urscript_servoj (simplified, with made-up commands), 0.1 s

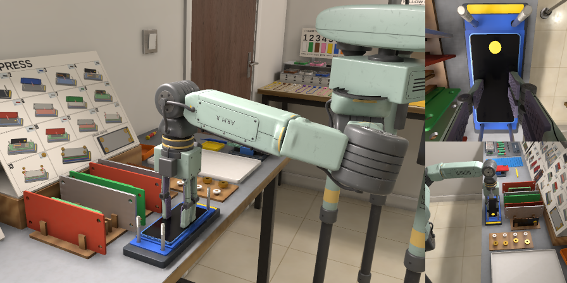R joints -45 99 79 113 78 96 81, 657 -100 897, 0 0 -100, -48 88 0, 40. Torso joints 616. Base. Camera 1034 572 1306, -54 -78 -31, -83 56 3
servoj([-0.7793, 1.7292, 1.3871, 1.9772, 1.3538, 1.6722, 1.4137])
rq_move(170)
set_torso([0.616])
set_base([0.000, 0.000, 0.0000])

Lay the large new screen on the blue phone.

servoj([-0.7800, 1.7358, 1.3777, 1.9749, 1.3423, 1.6792, 1.4138])
rq_move(169)
set_base([0.000, 0.000, 0.0002])
